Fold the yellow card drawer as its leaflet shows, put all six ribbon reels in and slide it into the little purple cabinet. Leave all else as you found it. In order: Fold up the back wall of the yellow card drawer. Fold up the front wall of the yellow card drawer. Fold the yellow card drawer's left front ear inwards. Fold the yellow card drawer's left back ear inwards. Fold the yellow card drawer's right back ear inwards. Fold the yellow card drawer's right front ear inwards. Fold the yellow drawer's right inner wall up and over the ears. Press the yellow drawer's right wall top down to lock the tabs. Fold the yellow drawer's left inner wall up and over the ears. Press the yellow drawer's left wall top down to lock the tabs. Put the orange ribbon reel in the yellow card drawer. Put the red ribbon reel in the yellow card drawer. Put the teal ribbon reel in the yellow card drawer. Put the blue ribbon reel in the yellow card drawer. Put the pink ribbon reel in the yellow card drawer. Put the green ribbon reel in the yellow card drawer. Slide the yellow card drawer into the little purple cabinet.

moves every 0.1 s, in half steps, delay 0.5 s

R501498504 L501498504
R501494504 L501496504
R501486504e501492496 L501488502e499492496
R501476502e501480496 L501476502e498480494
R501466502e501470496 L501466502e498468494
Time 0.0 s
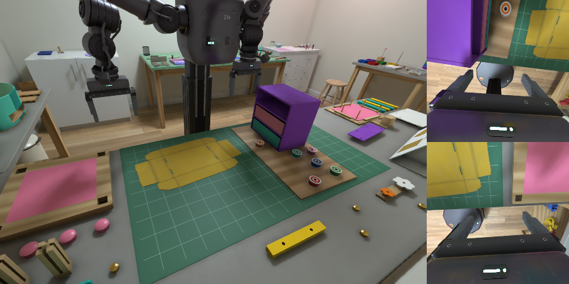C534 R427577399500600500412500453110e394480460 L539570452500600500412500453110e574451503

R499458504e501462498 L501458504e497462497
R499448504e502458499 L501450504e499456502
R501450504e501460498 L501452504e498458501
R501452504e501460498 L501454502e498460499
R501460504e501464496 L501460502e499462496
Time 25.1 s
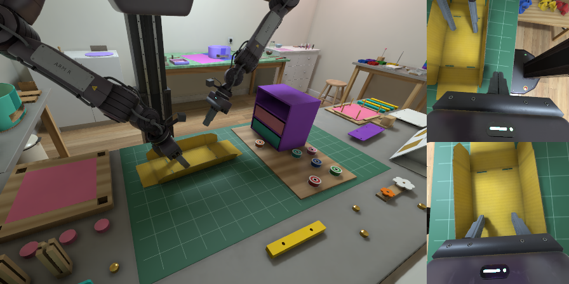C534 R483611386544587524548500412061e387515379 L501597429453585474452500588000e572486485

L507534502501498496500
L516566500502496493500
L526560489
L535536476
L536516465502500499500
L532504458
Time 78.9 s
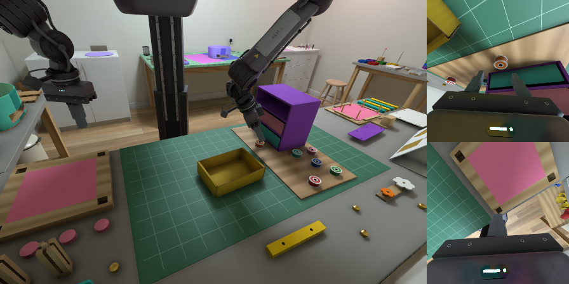C534 R410575378500600500400500506000e346494411 L558599415553585496507500600062e574484419

hold
L498522501
L498542499500500500488
L498546499
L498538499500500500469
L499522502
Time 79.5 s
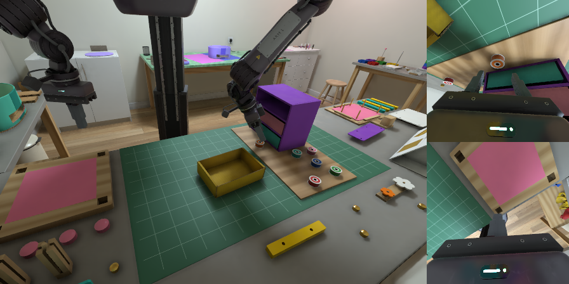C534 R410575378500600500400500506000e346494411 L558599415553585496507500600062e575484421

hold
hold
hold
L498498501
L498494501
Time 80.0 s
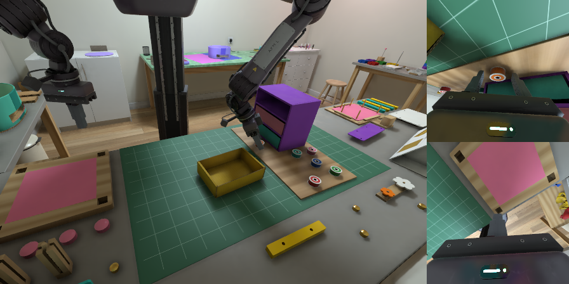C534 R410575378500600500400500506000e346494411 L558609415553585497507500600057e571490418

L499470502500500500496
L497446497
L487446460499506502500
L473458422498510507500e498474476
L465460400498514509500
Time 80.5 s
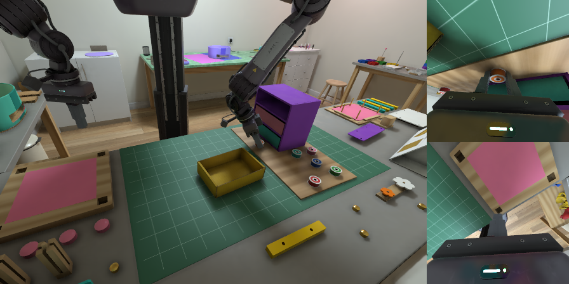C534 R410575378500600500400500506000e346494411 L558609415553585497507500600034e571490418

L458464391500514508500
L453480393502514508500
L447498396503516510500
L449510410503514510500
L459514430502510508500e462506458
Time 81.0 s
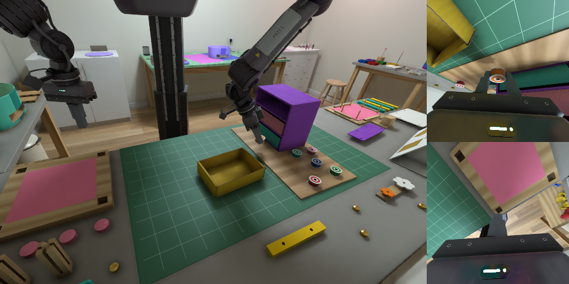C534 R410575378500600500400500506000e346494411 L554597404549587493512501599034e574484418

L475510459499506504500
L490504484
L496500499
hold
hold
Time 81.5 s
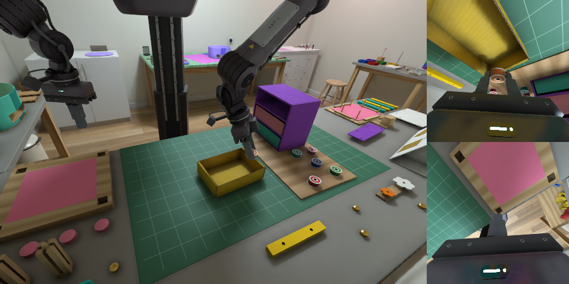C534 R410575378500600500400500506000e346494411 L541596376541591490525500597034e566483407

hold
L501530502
L501558504
L501560504500502500500
L501544502501502502510
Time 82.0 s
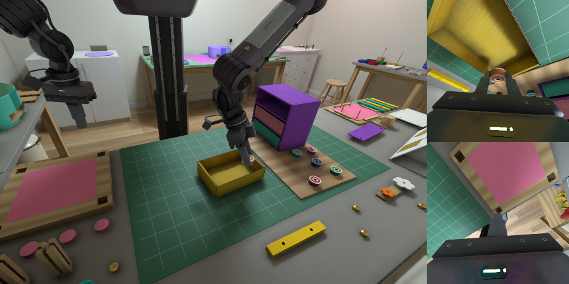C534 R410575378500600500400500506000e346494411 L538596372539591489527501596034e562484404

L499524504
hold
hold
hold
hold
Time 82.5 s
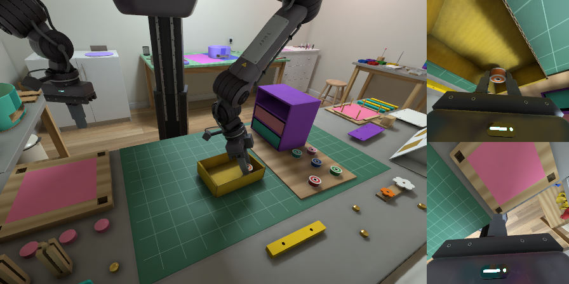C534 R410575378500600500400500506000e346495411 L538607373539591489527500596034e559489403

L500496500
L501474502
L501450502
L501434502
L506434500500500500510e521464503
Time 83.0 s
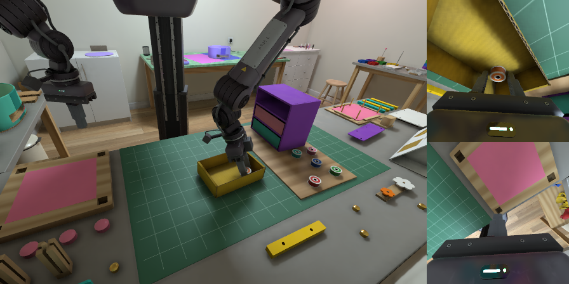C534 R410575378500600500400500506000e346495411 L538609373539592489527500596044e558490403

L537452490506498507500
L573476480510498514518
L600494477511498520500
L608504479512500522500
L609508483511502524500
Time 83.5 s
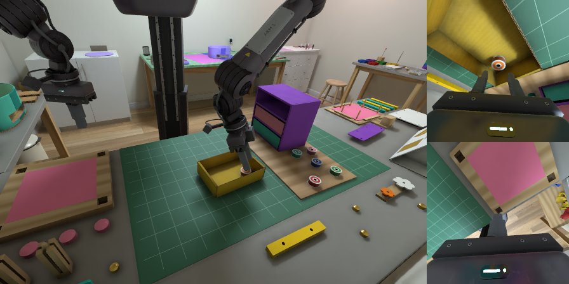C534 R410575378500600500400500506000e346495411 L538598373538592489527500596044e562486404

L608512486507502525500
L607514490502504524500e507496512
L602516493500506523500
L590516495499506519500
L570514500498506515500
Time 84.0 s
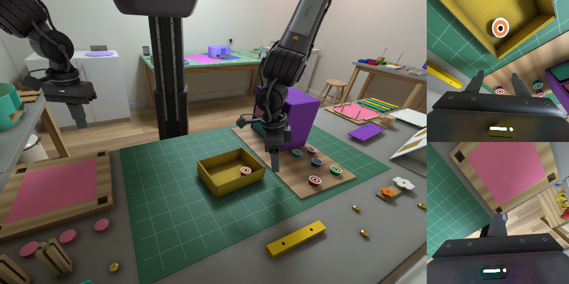C534 R411575378500600500400500506000e346495411 L561595367524597499527495596062e573476413

L542508501498504509500
L515502502
hold
hold
hold
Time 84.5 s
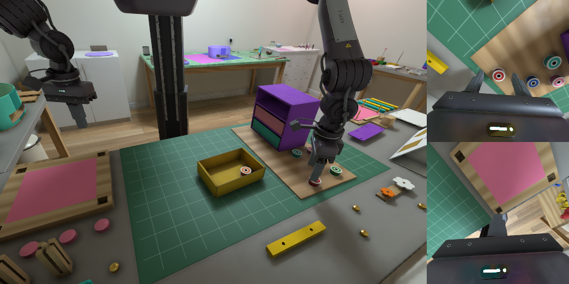C534 R411575378500600500400500506000e346494411 L588599364503600501531498595062e575477417

hold
hold
L499498502
hold
L497496503
hold
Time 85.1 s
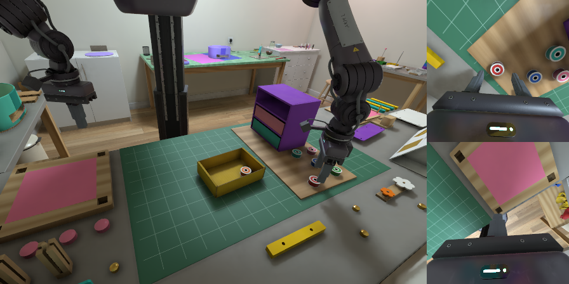C534 R410575378500600500400500506000e346494411 L592600364500600500533500595062e574478416

hold
hold
L493520504
L489540505499500502488
L491544505
L496536501500500500469
L496520501499500498500
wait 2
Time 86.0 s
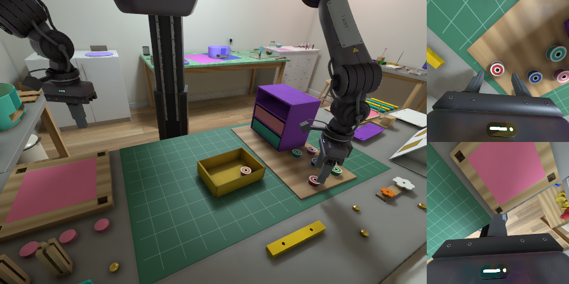C534 R411575378500600500400500506000e346494411 L592602364500600500532500595062e574480416

L499492504
L499464502500500500494
L492438502
L453440502502498501500
L408458504507496502500
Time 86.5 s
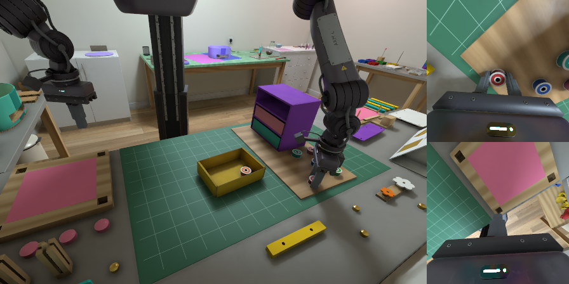C534 R410575378500600500400500506000e346494411 L591610365500600500532500595035e570486413

L383464502506496500500e503478489
L374464501504498501500e499482488
L372468503504498499500e491494484
L372478507502498499500e486504477
L372496509498498501500e480512472
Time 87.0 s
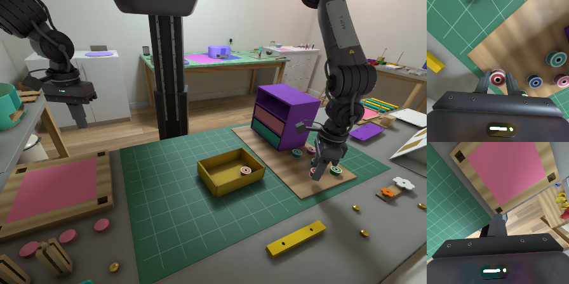C534 R411575378500600500400500506000e346494411 L587601365499600500532500595035e575478418

L376510508496496501500
L392516506494496500500
L413518507
L446512506496500501500
L476504504
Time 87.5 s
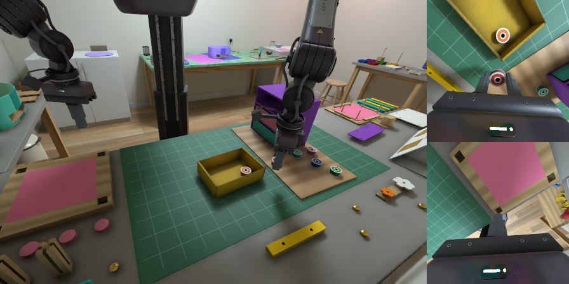C534 R410575378500600500400500506000e346494411 L553593366500600504529496595035e575474415

hold
hold
L501500502
hold
hold
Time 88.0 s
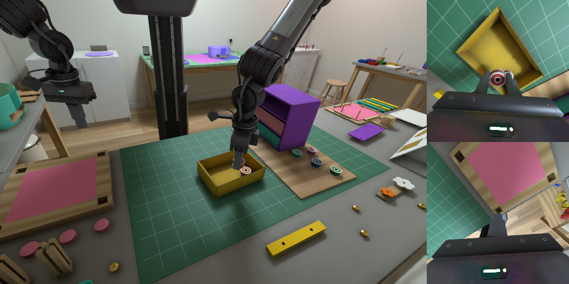C534 R410575378500600500400500506000e346494411 L528596367500600500528500596035e569480409

hold
L501520502
L502542501
L500550500
L499546498
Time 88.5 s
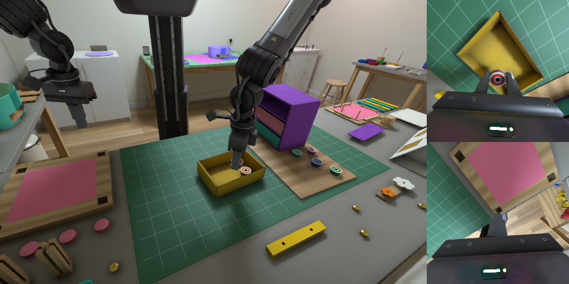C534 R410575378500600500400500506000e346494411 L527597367500600500528500596035e568480409

L500538500
L501530502500500500510e482514488
L501516502500498500509
hold
hold
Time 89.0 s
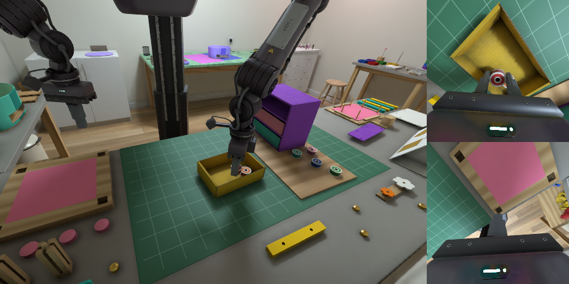C534 R410575378500600500400500506000e346494411 L527604367500600500528500596035e566484407

hold
hold
L501494502
L501470502
L501444502
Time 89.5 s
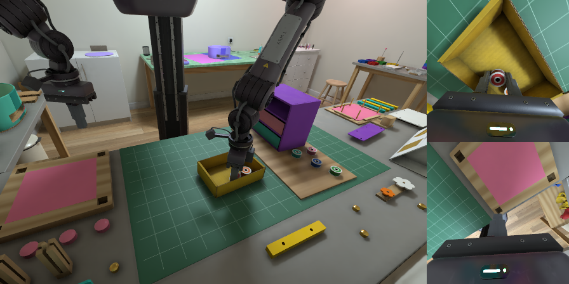C534 R410575378500600500400500506000e346494411 L527611367500600500527500596035e562488406

L499428502
L505426505500502500508
L537444515505514503500
L569468525508528508515
L585482533509534510500
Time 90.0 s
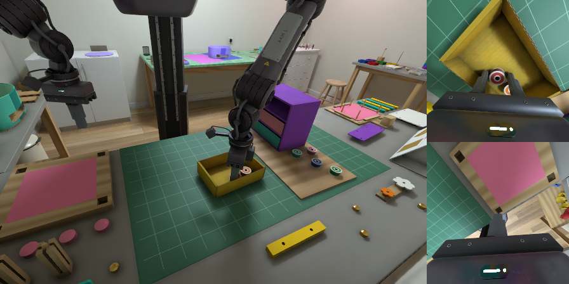C534 R410575378500600500400500506000e346494411 L527608367500600500527500596044e564486406

L588486534509534510508e527470532
L586492537509532510500
L584498535508532508500
L583504540508532508500
L584508544508534508500
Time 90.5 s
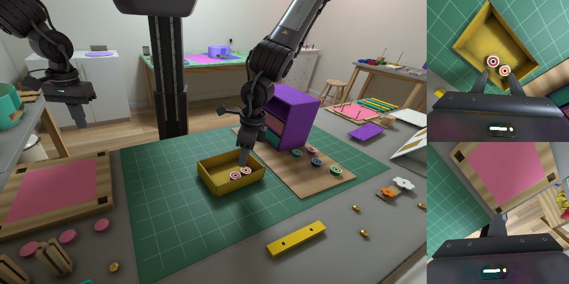C534 R410575378500600500400500506000e346494411 L535593369497600503537498593054e573477413

L584514550506534509500
L586518558506534509500
L582522567504532507500
L575522573504530507500
L565518572504526507500
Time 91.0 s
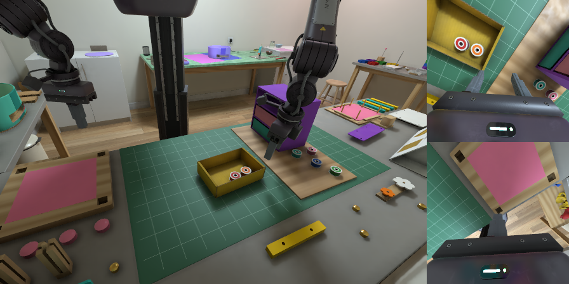C534 R410575378500600500400500506000e346494411 L559592379491599513564496577062e579471422

L549514559502522506500
L527508538501512502500
L509502516500506500500
L501498504
hold
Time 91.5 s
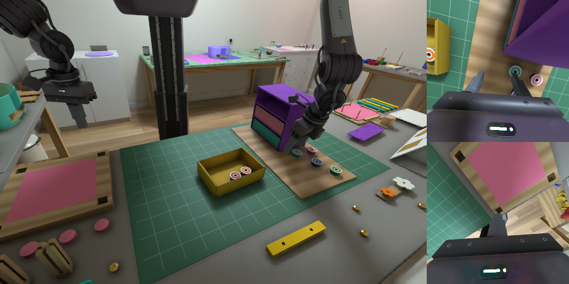C534 R411575378500600500400500506000e346494411 L582597395488597523585498553062e581472427

hold
hold
L499520496
L502540491500500500488
L498544494
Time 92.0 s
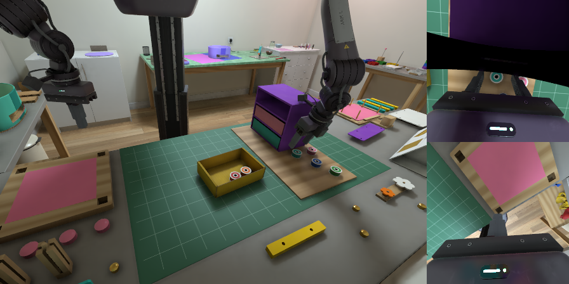C534 R411575378500600500400500506000e346494411 L590599403488596525590500544062e582472429

L498536499500500500469
L498520501
L499504502
hold
hold
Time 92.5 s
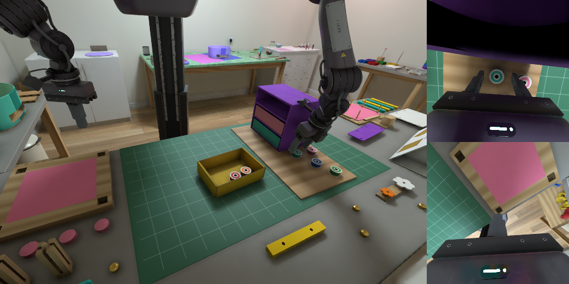C534 R411575378500600500400500506000e346495411 L590605402488596525590500544062e580476426

hold
L498494501
L498468501500500500495
L493444498499498498500
L470448473499488498500
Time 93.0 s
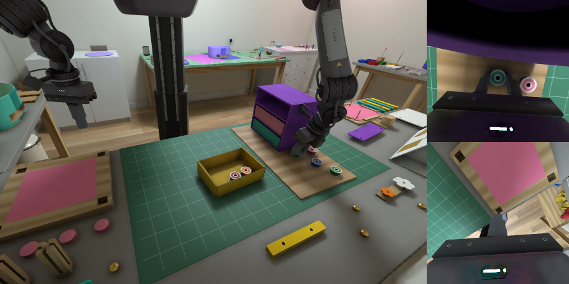C534 R411575378500600500400500506000e346494411 L590609402488596525590500544035e578480423

L442464445498480499500
L423470429497474497500
L414472428497470497500
L407472438495468497500
L401472454495466497500
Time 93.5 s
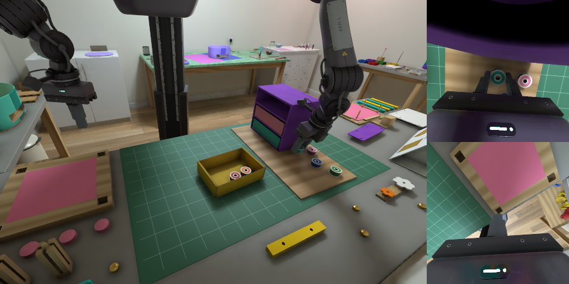C534 R411575378500600500400500506000e346494411 L589602401488596524589500545035e580475426

L401476471495466497500
L402484481495466497500
L403494487497466497500
L402502489497466497500e485514475
L402510491497466497500e482518472
